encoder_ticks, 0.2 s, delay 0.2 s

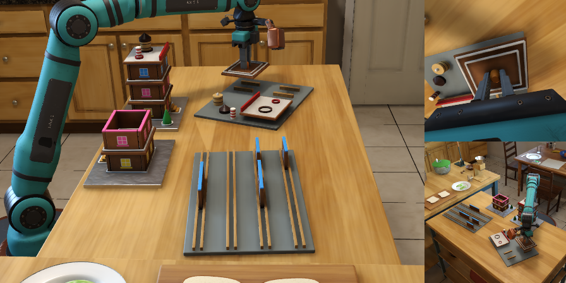R joints -43 18 77 0 85 53, 625 537 960, 0 0 -100, 16 99 0, 21. Base. Camera 1120 -1228 1597, -30 84 -45, 95 31 -5
1553,2249,2929,2051,3010,2648,21,0,0,2048

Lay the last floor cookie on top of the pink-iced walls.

1593,2171,2911,2051,3107,2609,20,0,0,2048
